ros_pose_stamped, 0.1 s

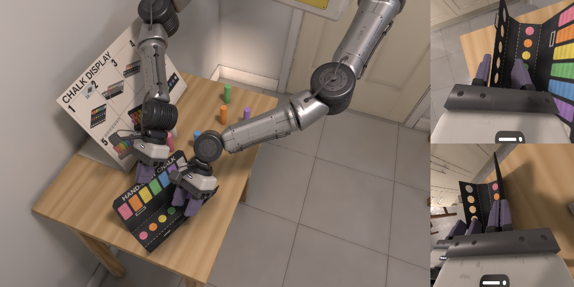R 762 -77 116, 71 14 -69, -17 -92 -35, 1. L 757 55 90, 72 4 -69, -18 -96 -23, 41. Base. Camera 1025 329 867, -50 -33 -80, -55 83 0
right_pose: {position: {x: 0.7619, y: -0.0770, z: 0.1165}, orientation: {x: -0.909, y: 0.146, z: -0.367, w: 0.136}}
right_gripper: {position: 0.0010}
left_pose: {position: {x: 0.7568, y: 0.0549, z: 0.0900}, orientation: {x: -0.912, y: 0.127, z: -0.384, w: 0.074}}
left_gripper: {position: 0.0412}
base: {forward: 0.0000, left: 0.0000, turn_left: 0.000}

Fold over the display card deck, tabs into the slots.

right_pose: {position: {x: 0.7605, y: -0.0765, z: 0.1127}, orientation: {x: -0.911, y: 0.144, z: -0.365, w: 0.130}}
right_gripper: {position: 0.0000}
left_pose: {position: {x: 0.7597, y: 0.0818, z: 0.1179}, orientation: {x: -0.910, y: 0.113, z: -0.398, w: 0.031}}
left_gripper: {position: 0.0443}
